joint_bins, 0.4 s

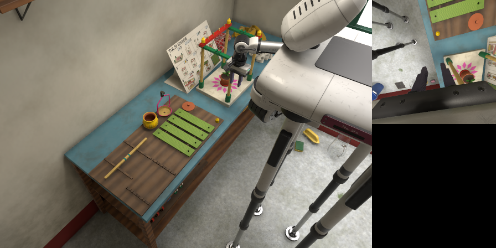R joints 113 99 -81 137 -77 90 -64, 474 -219 272, -1 0 -100, 100 -2 -1, 33. Torso joints 687. Base. Camera 53 775 1189, 38 -52 -76, -81 -59 -1

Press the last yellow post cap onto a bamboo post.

97 109 68 135 70 102 165 76 128 128 128 128
